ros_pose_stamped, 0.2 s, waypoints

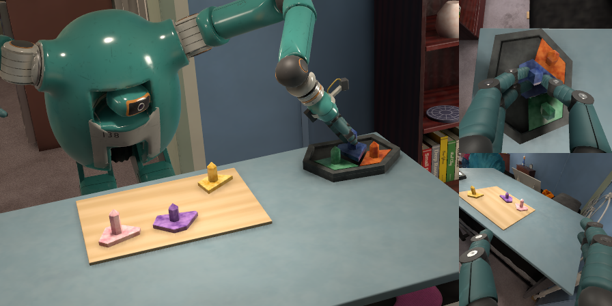R 347 -364 226, 84 44 -31, 53 -79 31, 126, tips 0 -75 146, 12 74 147, -12 74 147. L 566 470 74, 1 59 -81, 100 -5 -2, 12, tips 0 16 145, 12 -15 148, -12 -12 147. Base. Camera 2001 -224 799, -87 24 -43, 30 95 -9
right_pose: {position: {x: 0.3472, y: -0.3644, z: 0.2258}, orientation: {x: -0.744, y: -0.318, z: -0.586, w: 0.045}}
right_gripper: {position: 0.1261}
right_thumb: {thumb_x: 0.0000, thumb_y: -0.0749, thumb_z: 0.1456}
right_index: {index_x: 0.0115, index_y: 0.0737, index_z: 0.1467}
right_middle: {middle_x: -0.0115, middle_y: 0.0737, middle_z: 0.1467}
left_pose: {position: {x: 0.5664, y: 0.4698, z: 0.0745}, orientation: {x: -0.690, y: -0.654, z: -0.216, w: 0.222}}
left_gripper: {position: 0.0123}
left_thumb: {thumb_x: 0.0000, thumb_y: 0.0156, thumb_z: 0.1455}
left_index: {index_x: 0.0115, index_y: -0.0154, index_z: 0.1476}
left_middle: {middle_x: -0.0115, middle_y: -0.0120, middle_z: 0.1469}
base: {forward: 0.0000, left: 0.0000, turn_left: 0.000}

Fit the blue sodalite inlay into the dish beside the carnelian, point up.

right_pose: {position: {x: 0.3470, y: -0.3644, z: 0.2255}, orientation: {x: -0.744, y: -0.318, z: -0.586, w: 0.045}}
right_index: {index_x: 0.0115, index_y: 0.0736, index_z: 0.1468}
right_middle: {middle_x: -0.0115, middle_y: 0.0736, middle_z: 0.1468}
left_pose: {position: {x: 0.5675, y: 0.4692, z: 0.0640}, orientation: {x: -0.685, y: -0.658, z: -0.213, w: 0.227}}
left_gripper: {position: 0.0000}
left_thumb: {thumb_x: 0.0000, thumb_y: 0.0061, thumb_z: 0.1423}
left_index: {index_x: 0.0115, index_y: -0.0055, index_z: 0.1442}
left_middle: {middle_x: -0.0115, middle_y: -0.0039, middle_z: 0.1438}
base: {forward: -0.0003, left: -0.0002, turn_left: 0.000}
